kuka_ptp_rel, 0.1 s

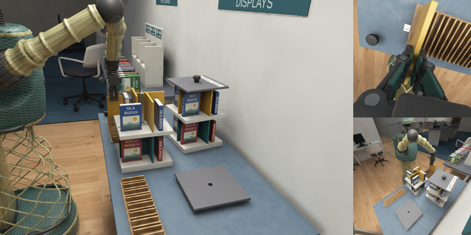R joints 124 17 50 120 -71 -52 91, 570 36 171, 0 0 -100, -10 -100 0, 8. Torso joints 603. Base. Camera 275 -1562 725, 38 84 -39, 92 -40 4

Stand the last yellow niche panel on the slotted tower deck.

PTP_REL {A1 1.41, A2 0.91, A3 1.17, A4 0.05, A5 1.91, A6 -1.62, A7 -1.16}
GRIP(0.0)
SET_torso({t1 1.3})
